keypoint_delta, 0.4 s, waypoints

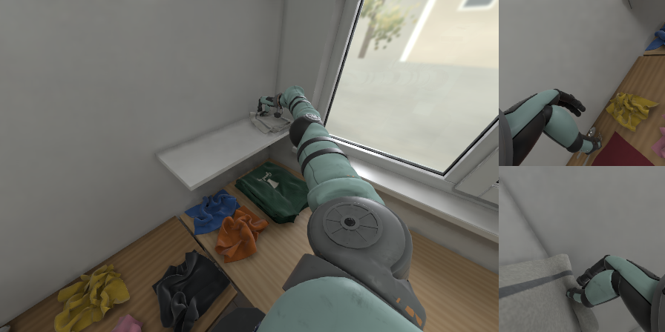R 59 295 818, -26 84 47, -71 -50 50, 2, tips 19 28 105, 17 45 106, 2 40 106. L -496 360 20, 0 100 0, 56 0 -83, 50, tips 13 -8 104, 18 -71 105, 4 -71 106. Base. Head -46 37. Camera 1537, 1 61 79, 100 -1 0

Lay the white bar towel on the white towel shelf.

R501496500505503498497498504t494496499i500509500m501515500 L499500501498500503503501495t500500500i500500500m500500500 E500500
